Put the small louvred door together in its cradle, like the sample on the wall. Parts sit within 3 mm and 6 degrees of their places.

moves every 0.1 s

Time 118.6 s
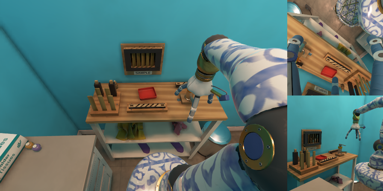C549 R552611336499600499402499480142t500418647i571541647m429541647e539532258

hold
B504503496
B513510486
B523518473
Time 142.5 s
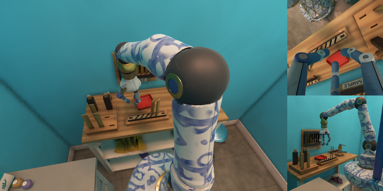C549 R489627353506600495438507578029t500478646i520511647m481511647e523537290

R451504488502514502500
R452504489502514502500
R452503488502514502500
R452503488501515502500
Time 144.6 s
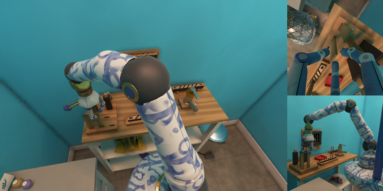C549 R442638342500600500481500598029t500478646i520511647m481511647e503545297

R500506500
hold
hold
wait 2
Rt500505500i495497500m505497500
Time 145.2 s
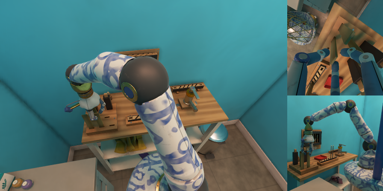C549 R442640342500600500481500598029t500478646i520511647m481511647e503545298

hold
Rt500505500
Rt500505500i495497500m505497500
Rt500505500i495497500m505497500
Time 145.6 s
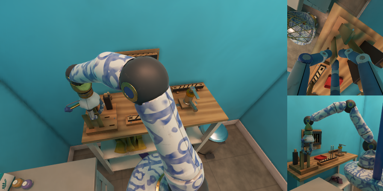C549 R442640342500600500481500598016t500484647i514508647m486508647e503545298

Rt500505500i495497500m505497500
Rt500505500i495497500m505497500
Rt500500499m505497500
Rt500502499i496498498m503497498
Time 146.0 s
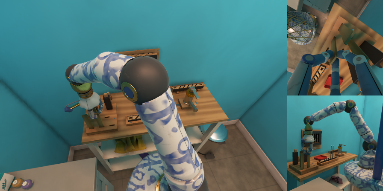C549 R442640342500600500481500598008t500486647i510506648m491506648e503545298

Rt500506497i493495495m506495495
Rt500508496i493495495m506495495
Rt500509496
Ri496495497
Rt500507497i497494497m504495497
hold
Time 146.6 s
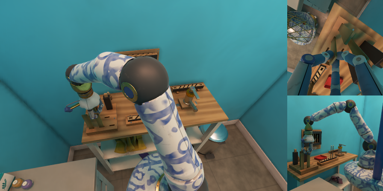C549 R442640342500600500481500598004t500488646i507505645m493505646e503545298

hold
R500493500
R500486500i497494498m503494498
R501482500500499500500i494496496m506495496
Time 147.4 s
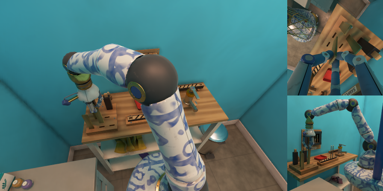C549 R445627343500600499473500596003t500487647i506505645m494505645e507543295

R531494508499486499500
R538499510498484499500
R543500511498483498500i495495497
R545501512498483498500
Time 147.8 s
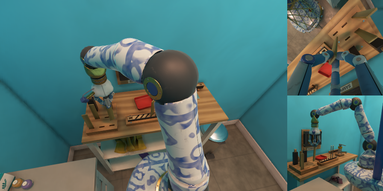C549 R461626347502600498451503587003t500487647i506505645m494505645e515539293

R544501512498483499500
R544500511499482499500
R544500511499482498500
R544501512498482498500
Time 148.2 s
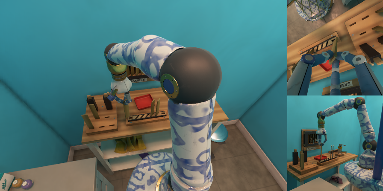C549 R481626352503600496430505571003t500487647i507505645m494505645e522537291

R544501512498483498500
R543502510499487499500
R540504508500492499500
R531505507500496499500
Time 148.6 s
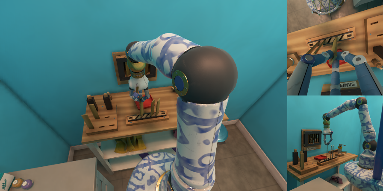C549 R499628357505600495417507556003t500487647i507505645m494505645e527536290

R521504504
R510502502
hold
R500500500
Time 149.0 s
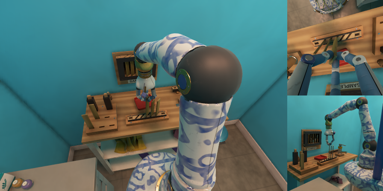C549 R505629358506600495417508555003t500487647i507505645m494505645e528536291

hold
Ri496494497
hold
hold
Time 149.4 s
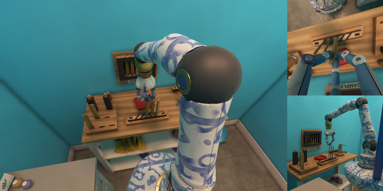C549 R505629358506600495417508555003t500487647i507505645m494505645e528536291

R501501501501501500500i494496497
R501503501501501501500
R501505500501500501500
R501505500
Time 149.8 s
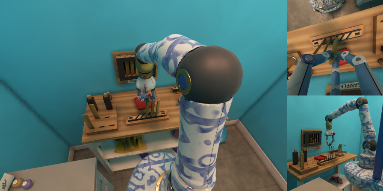C549 R505630358505600496417506555003t500487647i506505645m494505645e528536290

R501504501
R500505501
R500505500
R500505499
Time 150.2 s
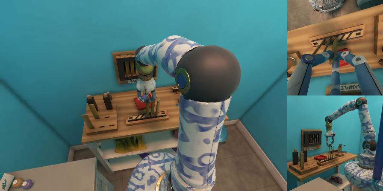C549 R505632358505600496417506555003t500487647i506505645m494505645e528537291

R500507500
R500509500
R500508500
R500506500
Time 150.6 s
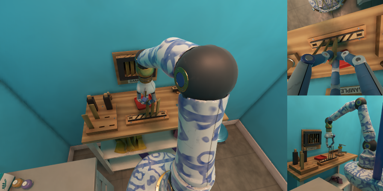C549 R506636358505600496417506555003t500487647i506505645m494505645e528537293

R500503500
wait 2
Rt500504498i497498498m503498498
R500500500t500501500i499500500m501500500
Rt500499500i501500500m499500500
Rt500498500i502501500m498501500
Rt500498500i502501500
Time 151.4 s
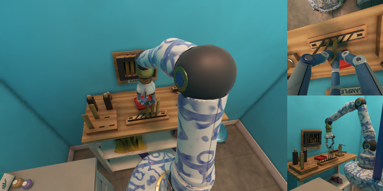C549 R505637359505600497417506555007t500485647i508506646m492506646e528537293

Rt500497500i503501500m497501500
Rt500495499i507503500m493503500
Rt500496500i507503501m493503501
Rt500498500
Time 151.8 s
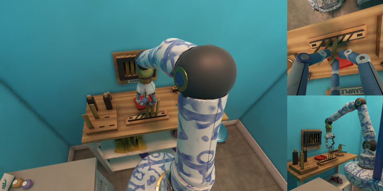C549 R505637358505600497417506555018t500481647i514509646m486509646e528537293

Ri504501501m497501501
hold
Rm499500500
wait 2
R500494500t500497500i503502500m496502500
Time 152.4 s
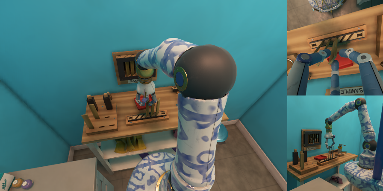C549 R505637358505600496417506555022t500481647i516509647m484509646e528537293

R500486500500501500500
R499479500500503501500
R497477499500506501500
R489481499501507500500
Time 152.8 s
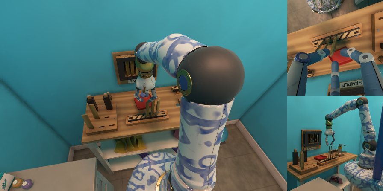C549 R504628358504600497421505561028t500478647i519511647m481511646e528536290

R478487499501508500500
R467495500500510500500
R460501499500512501500
R455503499501513501500
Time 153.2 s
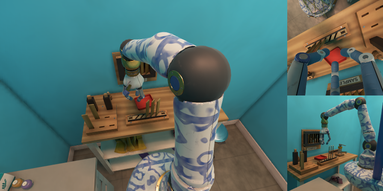C549 R489626358503600497432505573029t500478647i519511647m481511646e525537292

R451504498501514501500
R449504498501514501500
R450504498502514501500
R451504498502515502500
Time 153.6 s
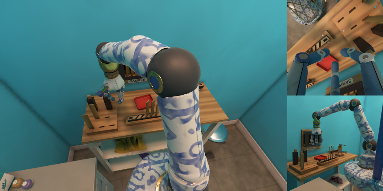C549 R467628357503600498449503586029t500478647i519511647m481511646e516541298

R450503497501515502500
R450503498501514502500
R450504498501514501500
R453504498501514501500
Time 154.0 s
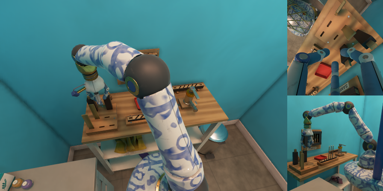C549 R444629355502600499469502595029t500478647i519511647m481511646e504547303

R457504499502513502500
R469502499502509502500
R482501499501505501500
R492500500
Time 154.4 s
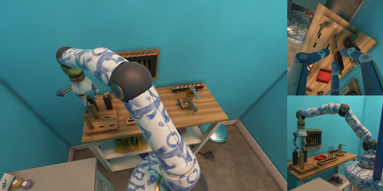C549 R433630355500600500481500598029t500478647i519511647m481511646e495553305

R498500500500501500500
hold
hold
R501504501
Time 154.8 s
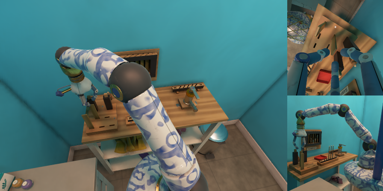C549 R432630355500600500482500598029t500478647i519511647m481511646e495554305

R501509501500499501500
R501515501
R501519501
R501517501
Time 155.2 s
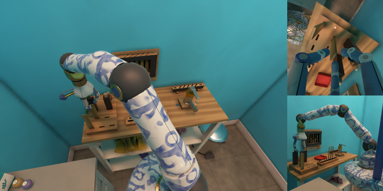C549 R433638355500600500481500598029t500478647i519511647m481511646e494555306

R501512500
hold
R500501500
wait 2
Rt500504500i497498500m502499500
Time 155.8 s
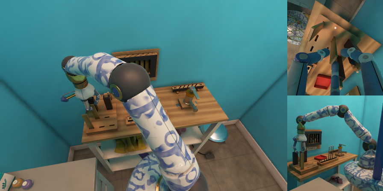C549 R433640355500600500481500598029t500478647i519511647m481511646e494555307

Rt500506500i495497500m504498500
hold
Rt500506500i495497500m504498500
Rt500506500i495497500m504498500
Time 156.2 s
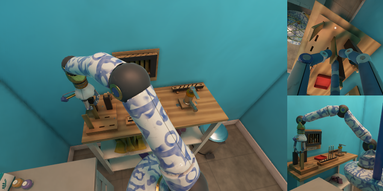C549 R433640355500600500481500598018t500484647i515508647m484509646e494555307

Rt500506500i495497500m504498500
Rt500506500i495497500m504498500
Rt500501499i499499499m504497500
Rt500500499m504497500
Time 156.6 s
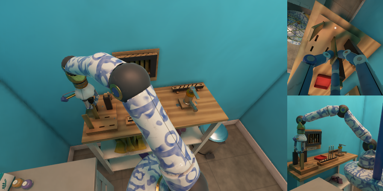C549 R433640355500600500481500598010t500488648i511507648m488508647e494555307

Rm505496500
Rt500503499i498498499m501499499
Rt500507497i494496497m504497497
Rt500510496i491494495m506496495
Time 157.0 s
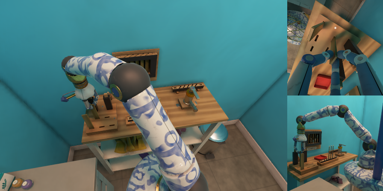C549 R433640355500600500481500598008t500488647i510507646m491507647e494555307

Ri492494496m506495496
Rt500508496m506495496
hold
hold
R500493500
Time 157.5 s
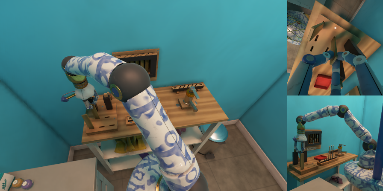C549 R433639355500600500481500598004t500489647i507506645m493507645e494555307

R500486500
R500482500
R501480500500499500500
R506477499499494500500
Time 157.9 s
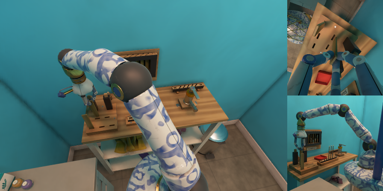C549 R433631355499600500479500598004t500489647i507506645m493506645e495554305

R513477499499490499500
R523485500499488499500
R532494500499487499500
R540498500499485499500
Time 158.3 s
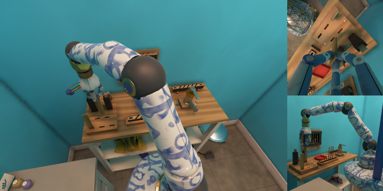C549 R445626355500600499461501592004t500489647i506506645m493506645e502548303

R545500499498483499500
R546500499498483498500
R546500499498483498500
R546501499498483499500
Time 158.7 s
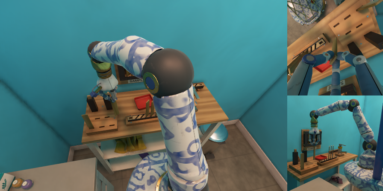C549 R465626355502600497438504578004t500489647i506506645m493506645e514542299

R547501499499483499500
R547500499499482498500
R546501499498483498500
R544503502498487498500
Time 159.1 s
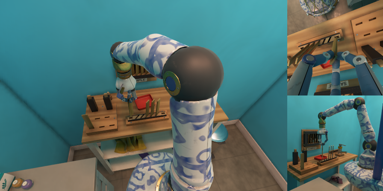C549 R486627355504600496420506560004t500489647i506506645m493506645e523538293

R541504504499492499500
R531504504500496499500
R521503502
R510502502
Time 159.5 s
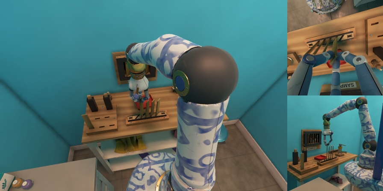C549 R498629356505600496417506555004t500489647i506506645m493506645e527536290

hold
R500500500
hold
hold
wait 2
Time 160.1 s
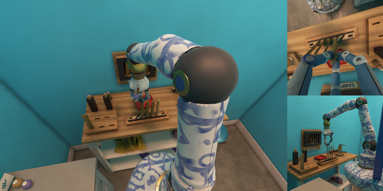C549 R498629356505600496417507555004t500489647i506506645m493506645e527536290

R501501501500501501500
R502503502500501503500
R502505502
R501505501500501501500
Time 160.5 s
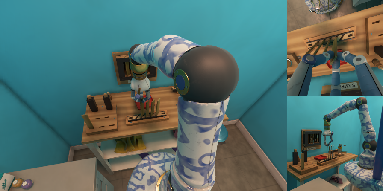C549 R498630357503600496417505556004t500489647i506506645m493506645e527537291

R500505500
R500505499
R500505499
R500505500
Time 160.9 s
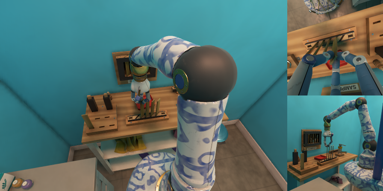C549 R498633357502600496418504557004t500489647i506506645m493506645e527537292

R500507501
R500508500
R500508500
R500507500
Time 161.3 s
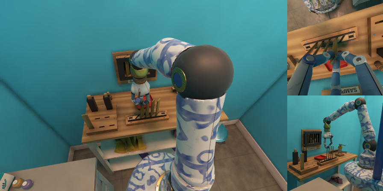C549 R498636357502600496418504557004t500489647i506506645m493506645e527537293

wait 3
Rt500506498i497496498m503496498
Rt500502499i499499499m501499499
Rt500499500i501500500m499500500
Ri501501500m499501500
Rt500498500i502501500m498501500
Rt500498500i503501500m498501500
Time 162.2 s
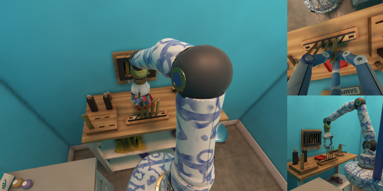C549 R498637357502600496418504557008t500486647i508508645m492508645e526537294

Rt500494499i507503500m494503500
Ri507502501m494502501
Rm494501501
Rt500499500i504500501
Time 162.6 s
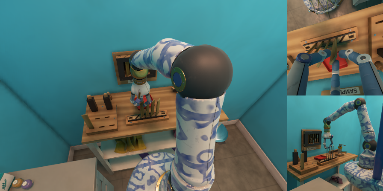C549 R498637357502600496418504557020t500481646i514509646m486509646e526537294

hold
hold
R500493500t500496500i504502500m496502500
R500484499
R498477499501503501500t500497500
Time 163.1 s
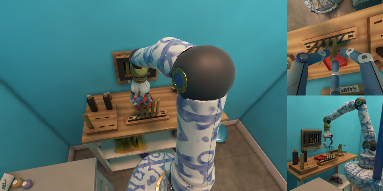C549 R498633357502600496418504557026t500478646i518510646m482510646e527537292

R493475498501507501500
R483482496500509500500
R472491493500510500500
R460499491501512500500
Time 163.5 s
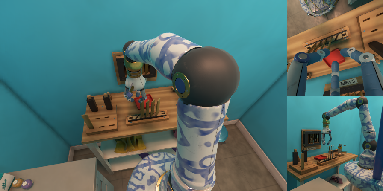C549 R491626355501600497426503567029t500477646i519511646m481511646e526536289

R452503488501514500500
R448504487501515501500
R447504487501516501500
R446504487501516501500
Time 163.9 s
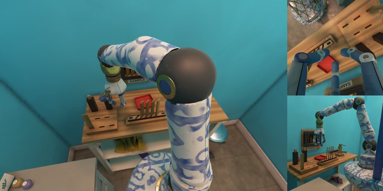C549 R469627349501600498443502582029t500477646i519511646m481511646e518538292

R446504487501516501500
R447504486501516501500
R447504486501515501500
R448504487501515501500
